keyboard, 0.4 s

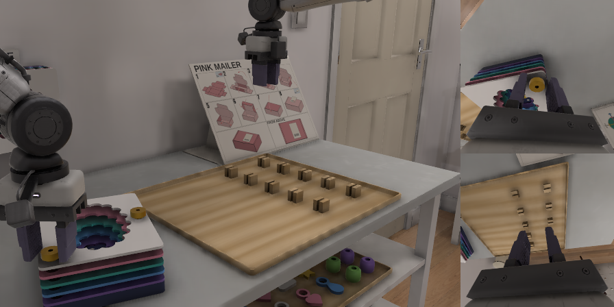R 87 155 1112, -1 100 0, 74 1 68, 30. L -243 302 549, 0 100 0, -100 0 3, 36. Base. Camera 400, 0 29 96, 100 0 0

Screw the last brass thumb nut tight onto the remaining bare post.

L> d1 q44
